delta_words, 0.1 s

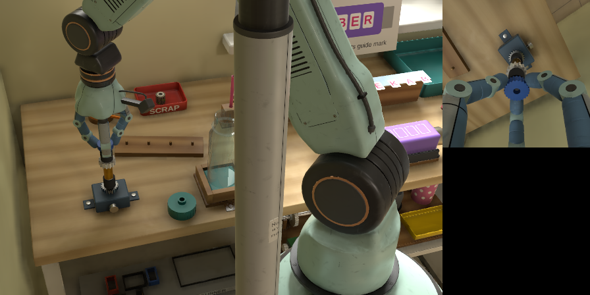R -185 731 834, 0 100 0, -74 0 -68, 24, tips 0 -20 146, 18 10 146, -17 11 146. Base. Camera 889, 3 66 75, 100 -5 0

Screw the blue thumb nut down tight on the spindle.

R up 1 cw 27 close 15t500507497i489495495m510492495 B500500500
